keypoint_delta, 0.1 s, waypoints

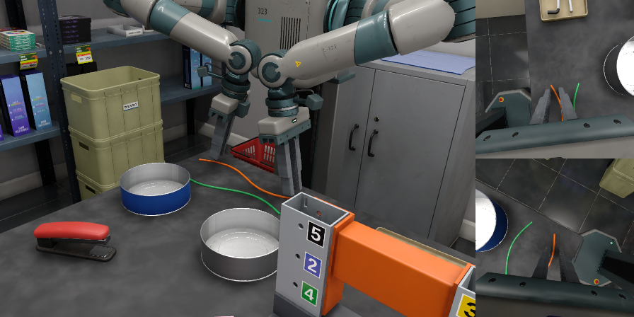R -46 460 1004, -24 97 10, 40 0 92, 22. L 126 461 823, 16 98 -13, -63 0 -78, 22. Camera 493, 1 43 90, 100 -1 0

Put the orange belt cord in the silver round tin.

R494504501501500498499500499 L494504502
